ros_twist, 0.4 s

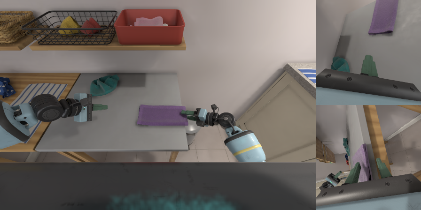R 510 -155 2, 46 78 -42, 0 -48 -88, 48. L 477 253 119, 52 -51 -68, -79 0 -61, 0. Base. Head 0 52. Camera 130 0 581, 62 0 -79, 0 -100 0

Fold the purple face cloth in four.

right_twist: {linear: {x: -0.002, y: 0.003, z: 0.018}, angular: {x: 0.00, y: 0.00, z: 0.01}}
right_gripper: {position: 0.037}
left_twist: {linear: {x: 0.000, y: 0.000, z: 0.000}, angular: {x: 0.00, y: 0.00, z: 0.00}}
left_gripper: {position: 0.000}
cmd_vel: {linear: {x: 0.000, y: 0.000}, angular: {z: 0.000}}
head: {pan: 0.00, tilt: 0.00}
